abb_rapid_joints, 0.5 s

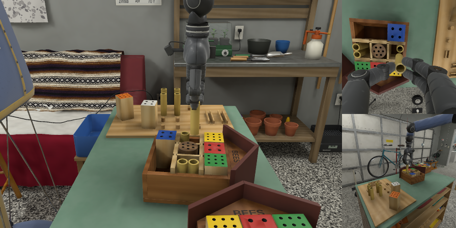R joints 123 33 -123 100 -71 25 69, 796 -215 1053, -1 2 -100, 11 99 2, 14, tips 0 -19 175, 15 15 177, -15 20 177. Torso joints 662. Base. Camera 719 -958 1319, 1 92 -38, 100 -1 0
MoveAbsJ [122.6,33.2,-123.0,99.7,-71.1,24.6,69.3], vmax, fine, tool0;
g_MoveTo 13.5;
Set_thumb [0.0,-18.6,175.3];
Set_index [15.2,15.3,176.9];
Set_middle [-15.2,19.6,177.3];
Set_torso [661.6];
Set_base [0.0,0.0,0.0];

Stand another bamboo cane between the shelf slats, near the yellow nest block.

MoveAbsJ [120.6,33.4,-123.3,100.1,-69.7,22.6,70.0], vmax, fine, tool0;
g_MoveTo 0.0;
Set_thumb [0.0,-4.3,169.4];
Set_index [15.2,6.6,173.7];
Set_middle [-15.2,5.1,171.6];
